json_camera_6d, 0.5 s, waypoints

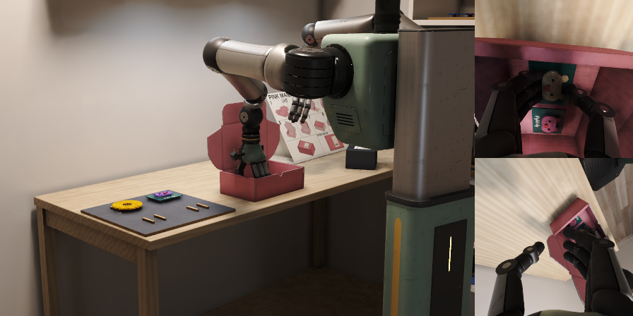R 204 -142 2310, -23 97 -4, 11 -1 -99, 30, tips 0 -25 145, 23 23 147, 0 23 146, -23 23 147. L 45 93 2143, 1 98 21, -71 -14 69, 39, tips 0 29 145, 23 -25 146, 0 -28 147, -23 -26 146. Base. Camera 563, -1 -98 -21
{"right": {"position": [0.204, -0.142, 2.310], "rotation": [0.966, 0.238, 0.105, 0.111, -0.014, -0.994], "gripper": 0.030, "thumb": [0.000, -0.025, 0.145], "index": [0.023, 0.023, 0.147], "middle": [0.000, 0.023, 0.146], "ring": [-0.023, 0.023, 0.147]}, "left": {"position": [0.045, 0.093, 2.143], "rotation": [-0.701, 0.155, -0.696, -0.713, -0.145, 0.686], "gripper": 0.039, "thumb": [0.000, 0.029, 0.145], "index": [0.023, -0.025, 0.146], "middle": [0.000, -0.028, 0.147], "ring": [-0.023, -0.026, 0.146]}, "base": [0.000, 0.000, 0.000]}

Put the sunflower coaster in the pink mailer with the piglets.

{"right": {"position": [0.204, -0.143, 2.310], "rotation": [0.966, 0.237, 0.105, 0.111, -0.014, -0.994], "gripper": 0.030, "thumb": [0.000, -0.025, 0.146], "index": [0.023, 0.023, 0.146], "middle": [0.000, 0.023, 0.146], "ring": [-0.023, 0.023, 0.146]}, "left": {"position": [0.045, 0.094, 2.143], "rotation": [-0.701, 0.154, -0.696, -0.713, -0.145, 0.686], "gripper": 0.051, "thumb": [0.000, 0.035, 0.145], "index": [0.023, -0.033, 0.146], "middle": [0.000, -0.033, 0.147], "ring": [-0.023, -0.033, 0.146]}, "base": [0.000, 0.000, 0.000]}
